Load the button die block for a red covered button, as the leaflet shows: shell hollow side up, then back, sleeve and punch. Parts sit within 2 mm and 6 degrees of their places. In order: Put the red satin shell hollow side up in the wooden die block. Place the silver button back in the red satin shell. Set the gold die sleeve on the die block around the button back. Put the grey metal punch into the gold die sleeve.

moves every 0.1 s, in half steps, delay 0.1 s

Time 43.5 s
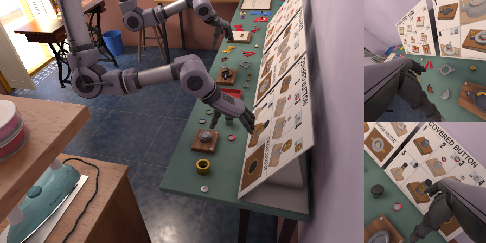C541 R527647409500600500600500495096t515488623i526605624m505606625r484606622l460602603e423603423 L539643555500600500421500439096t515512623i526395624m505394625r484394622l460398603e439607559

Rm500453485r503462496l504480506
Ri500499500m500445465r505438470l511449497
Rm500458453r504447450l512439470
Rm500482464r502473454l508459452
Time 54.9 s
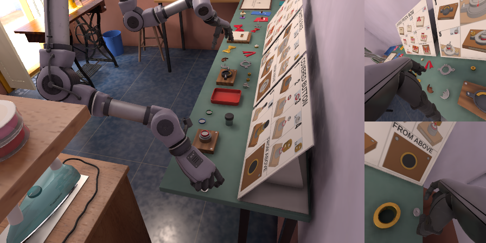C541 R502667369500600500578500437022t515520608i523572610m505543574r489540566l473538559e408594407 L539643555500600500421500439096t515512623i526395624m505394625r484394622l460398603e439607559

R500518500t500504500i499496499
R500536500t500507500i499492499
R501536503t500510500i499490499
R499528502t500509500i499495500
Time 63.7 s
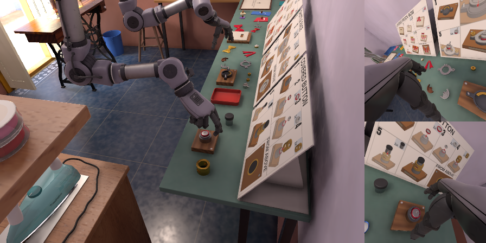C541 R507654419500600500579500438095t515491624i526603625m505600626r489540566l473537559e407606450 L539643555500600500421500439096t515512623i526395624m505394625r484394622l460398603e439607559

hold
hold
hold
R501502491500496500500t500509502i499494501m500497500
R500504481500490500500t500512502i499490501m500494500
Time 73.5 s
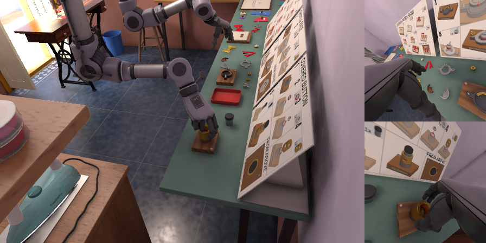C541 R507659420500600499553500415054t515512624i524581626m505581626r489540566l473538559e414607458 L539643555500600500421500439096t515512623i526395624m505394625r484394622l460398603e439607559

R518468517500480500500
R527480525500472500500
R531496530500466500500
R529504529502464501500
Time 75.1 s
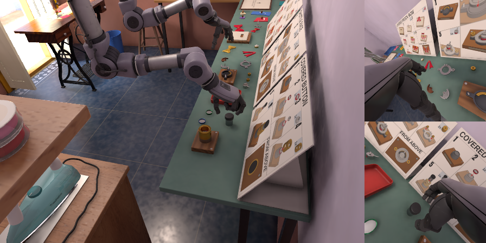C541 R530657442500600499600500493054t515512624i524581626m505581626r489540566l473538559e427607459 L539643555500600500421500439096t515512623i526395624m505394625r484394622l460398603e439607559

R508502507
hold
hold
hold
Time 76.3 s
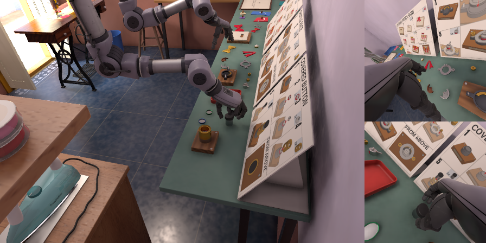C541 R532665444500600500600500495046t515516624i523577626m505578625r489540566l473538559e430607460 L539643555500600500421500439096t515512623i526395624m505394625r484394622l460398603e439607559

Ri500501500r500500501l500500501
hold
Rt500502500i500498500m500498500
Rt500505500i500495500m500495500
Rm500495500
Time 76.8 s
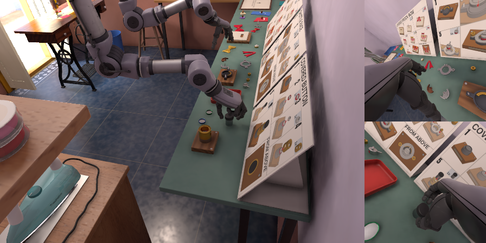C541 R532665444500600500600500495044t515517624i523576625m505576625r489540566l473538560e430607460 L539643555500600500421500439096t515512623i526395624m505394625r484394622l460398603e439607559

Rt500505500i500495500m500495500
Rt500504500i500495500m500495500
Rt500504500i500495500m500495500
Rt500499500i500495500m500495500
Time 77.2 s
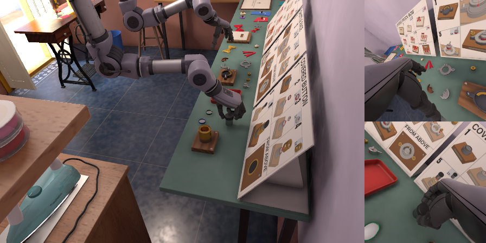C541 R532665444500600500600500495032t515522625i522570625m505569625r489540566l473538560e430607460 L539643555500600500421500439096t515512623i526395624m505394625r484394622l460398603e439607559

Ri500495500m500495500
Ri500497500m500499500
Rt501507499i500498499m500498499r500500499l500500499
Rt501514498i500497499m500497498r500500497l500500497
Rt501517496i500494498m500494497
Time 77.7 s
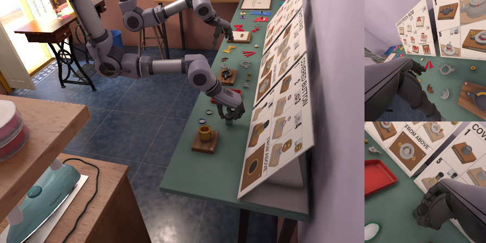C541 R532665444500600500600500495029t515521624i522566625m505566626r489540566l473538560e430607460 L539643555500600500421500439096t515512623i526395624m505394625r484394622l460398603e439607559

Rr500500497
R500498500i499492498m500492498r500500497l500500498
R500490500t501514497l500500498
R498476499m500492497r500500497l500500498
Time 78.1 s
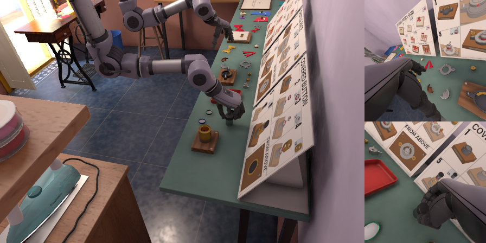C541 R532665444500600500600500495026t515525624i522566625m505566625r489540562l473538557e429607460 L539643555500600500421500439096t515512623i526395624m505394625r484394622l460398603e439607559

R494456494r500501497l500500498
R488440486
R467436466r500501497l500501498
R447442448500498500500
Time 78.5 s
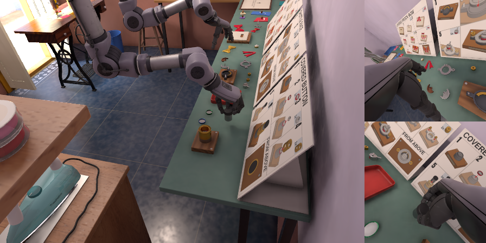C541 R530656442500600500600500495026t515524624i522565625m505565625r488541559l473538554e427607459 L539643555500600500421500439096t515512623i526395624m505394625r484394622l460398603e439607559

R432454434
R428464429m500493498r500501499l500501498
R436476439
R450484452
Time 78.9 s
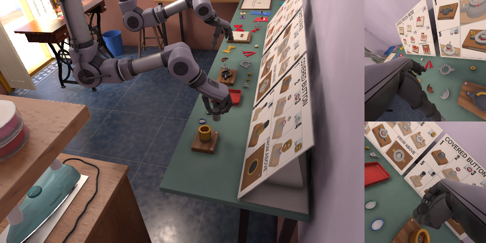C541 R517646429500600500600500495026t515524624i522565625m505565625r488542556l473539552e413607444 L539643555500600500421500439096t515512623i526395624m505394625r484394622l460398603e439607559

R467492466
R480498479
R488502488
R494504494
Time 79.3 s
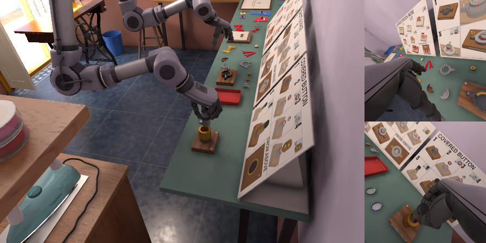C541 R508644421500600500600500495026t514524624i522565625m505565625r488542556l472540551e404603430 L539643555500600500421500439096t515512623i526395624m505394625r484394622l460398603e439607559

hold
hold
hold
R500512500
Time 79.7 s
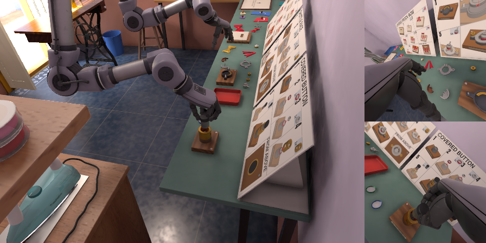C541 R508645421500600500600500495026t514524624i522565625m505565625r488542556l472540551e403602429 L539643555500600500421500439096t515512623i526395624m505394625r484394622l460398603e439607559

R498522499
R498522499
R498520499
R500518500
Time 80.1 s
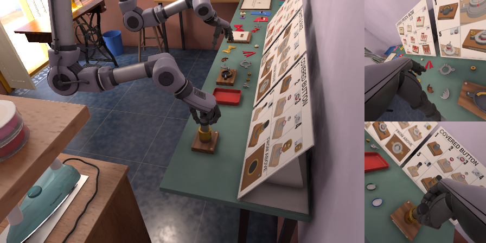C541 R507649420500600500600500495026t514524624i522565625m505565625r488542556l472540551e403603430 L539643555500600500421500439096t515512623i526395624m505394625r484394622l460398603e439607559

R500518500
R502514501
R502510501
hold
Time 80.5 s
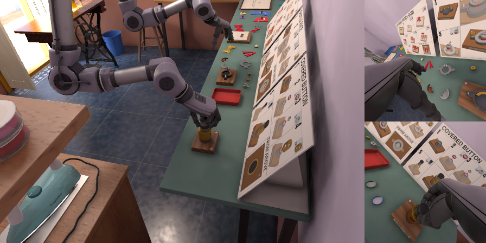C541 R507652420500600500600500495026t514524624i522565625m505565625r488542556l472540551e403603432 L539643555500600500421500439096t515512623i526395624m505394625r484394622l460398603e439607559

hold
R498502499t502511498i500495499m500495498r500501500l500501500
Rt501504499i500498499m500498499r500501500l500501500
Rt500499500i500501500m500501500r500499500l500499500
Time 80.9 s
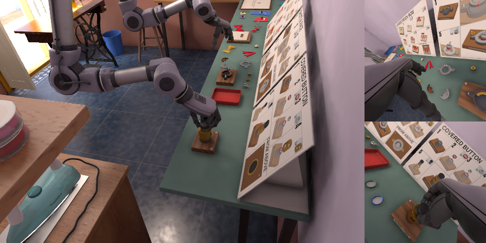C541 R507653420500600500600500495027t515524624i522565625m505565625r488543556l472540551e403603432 L539643555500600500421500439096t515512623i526395624m505394625r484394622l460398603e439607559

R500502500r500499500l500499500
Rt499499500i500501500m500501500
Ri500501500m500501500
Rt500497500i500503500m500503500
Rt500494500i501507500m500509500r500499503l500499502
Rt500493500i501509500m500510500r500499505l500499504
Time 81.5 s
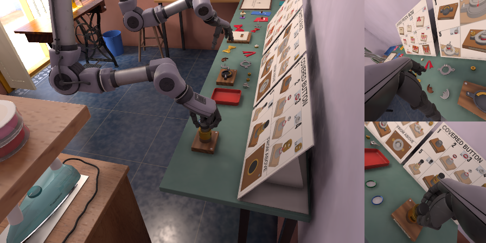C541 R507653420500600500600500495031t514521624i522568625m505567626r488542556l472539551e403603432 L539643555500600500421500439096t515512623i526395624m505394625r484394622l460398603e439607559

Rt500496500r500500506l500499506
Rt501499500r500499506l500499505
Rr500499505l500499504
R500498500
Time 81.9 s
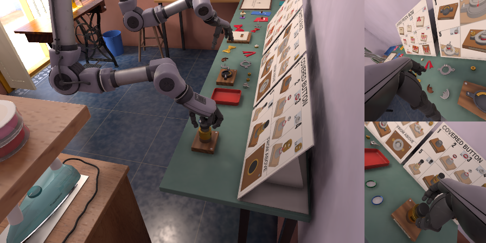C541 R507653420500600500600500495047t515516624i523577625m505577626r489541562l473538557e403603432 L539643555500600500421500439096t515512623i526395624m505394625r484394622l460398603e439607559

R500492500
R500482500r500500501l500500501
R500468500
R500454500
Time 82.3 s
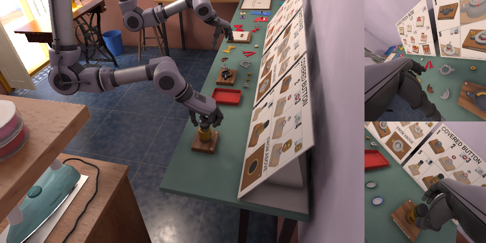C541 R507651421500600500600500495046t515516624i523577625m505577626r489540566l473537559e403603431 L539643555500600500421500439096t515512623i526395624m505394625r484394622l460398603e439607559

R497434501
R493418500
R486414503
R480420507
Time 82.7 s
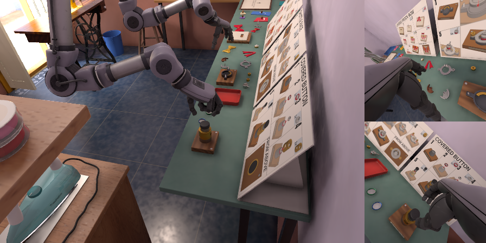C541 R507637421500600500600500495046t515516624i523577625m505577626r489540566l473537559e402601426 L539643555500600500421500439096t515512623i526395624m505394625r484394622l460398603e439607559

R473440510
R473466510
R477484507
R484494504
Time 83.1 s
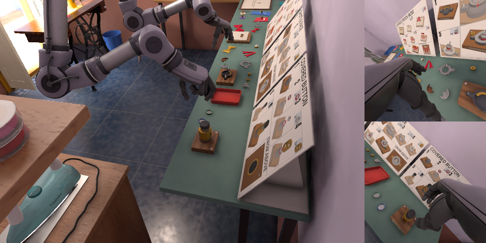C541 R501624422500600500600500495046t515516624i523577625m505577626r489540566l473537559e399599421 L539643555500600500421500439096t515512623i526395624m505394625r484394622l460398603e439607559

R492498502
hold
hold
hold
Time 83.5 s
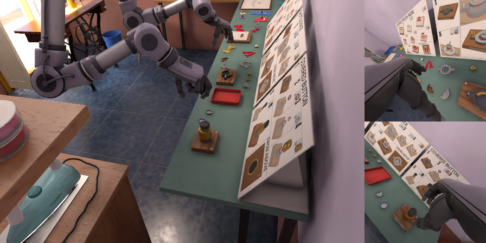C541 R499623423500600500600500495046t515516624i523577625m505577626r489540566l473537559e397598420 L539643555500600500421500439096t515512623i526395624m505394625r484394622l460398603e439607559

hold
hold
hold
hold
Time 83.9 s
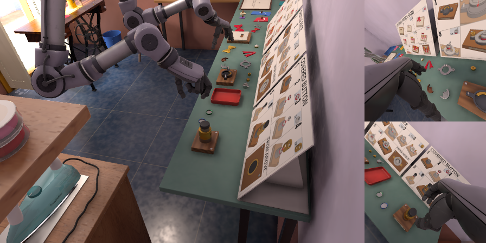C541 R499623423500600500600500495046t515516624i523577625m505577626r489540566l473537559e397598420 L539643555500600500421500439096t515512623i526395624m505394625r484394622l460398603e439607559

hold
hold
hold
hold
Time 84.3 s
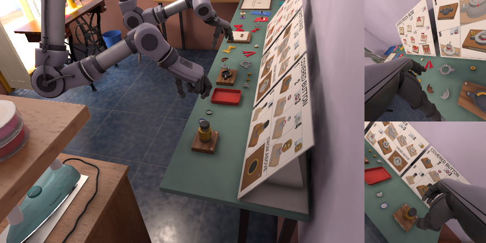C541 R499623423500600500600500495046t515516624i523577625m505577626r489540566l473537559e397598420 L539643555500600500421500439096t515512623i526395624m505394625r484394622l460398603e439607559

done
